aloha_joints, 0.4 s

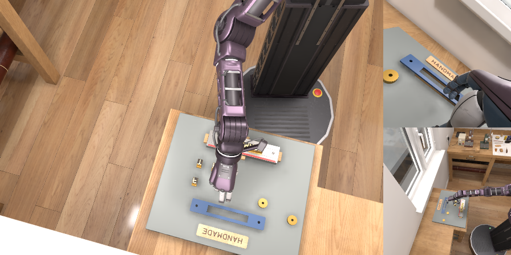R joints 13 32 -9 80 26 -53 20, 522 -325 74, 2 9 -100, 97 -24 0, 54, tips 13 7 105, 20 74 106, 6 73 105, -8 34 56, -17 33 50. Torso joints 834. Base. Camera 722 -423 1071, -35 0 -94, -2 100 0
[0.235, 0.552, -0.149, 1.392, 0.451, -0.932, 0.343, 0.67, 0.013, 0.007, 0.105, 0.020, 0.074, 0.106, 0.006, 0.073, 0.105, -0.008, 0.034, 0.056, -0.017, 0.033, 0.050, 0.834, 0.000, 0.000, 0.000]

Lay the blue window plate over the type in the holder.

[0.540, 0.420, -0.257, 0.919, 0.342, -0.781, 0.250, 0.63, 0.013, 0.007, 0.105, 0.020, 0.071, 0.106, 0.005, 0.072, 0.104, -0.008, 0.034, 0.056, -0.018, 0.033, 0.050, 0.834, 0.000, 0.000, 0.000]
